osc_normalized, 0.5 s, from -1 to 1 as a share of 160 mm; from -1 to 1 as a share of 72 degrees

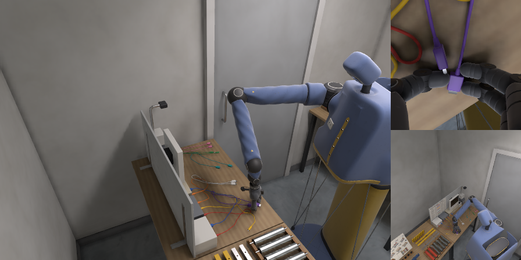R 550 37 4, -15 -7 -99, -40 -91 12, 15, tips 0 -20 158, 15 15 161, -15 19 161. Base. Camera 974 1208 1389, -4 -83 -56, -100 7 -3

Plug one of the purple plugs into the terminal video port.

[0.000, 0.000, 0.000, 0.000, 0.000, 0.000, 1.00, 0.000, 0.114, -0.064, 0.000, -0.066, -0.048, 0.000, -0.089, -0.050, 0.000, 0.000, 0.000]
